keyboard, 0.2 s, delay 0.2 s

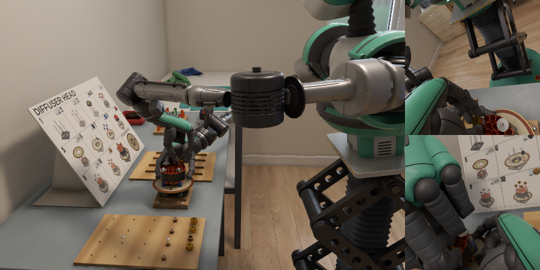R -88 418 846, -9 50 -86, -100 -2 9, 47, tips 18 4 124, 15 89 126, 6 44 74, -10 40 66, -21 39 59. L -66 366 840, 1 100 1, -89 1 -45, 8, tips 14 -34 124, 24 -58 125, 5 -56 124, -10 -43 56, -22 -42 51. Base. Camera 1296, -1 34 94, 100 2 0

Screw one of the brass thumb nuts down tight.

L> f1 s1 q24 z6 thumb 0 3 0 index 0 -3 0 middle 0 -1 0
